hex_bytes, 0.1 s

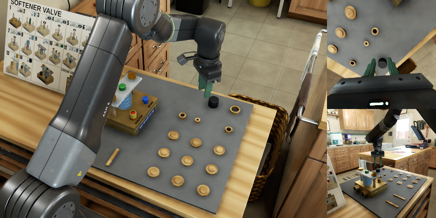R 135 752 842, -1 100 -1, -35 0 94, 34. Base. Camera 1677, 0 71 71, 100 1 0

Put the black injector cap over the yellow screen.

7797FD84E800800800B1D800800800
